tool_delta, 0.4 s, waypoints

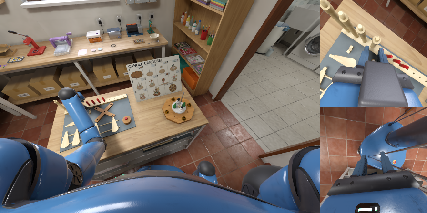R 217 801 -25, -2 94 -34, -80 -22 -56, 40. L -583 610 472, -41 82 41, 71 0 71, 28. Base. Camera 1498, 0 82 58, 100 0 0

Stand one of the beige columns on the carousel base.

R500500500 L521499529500500499500 B500500500
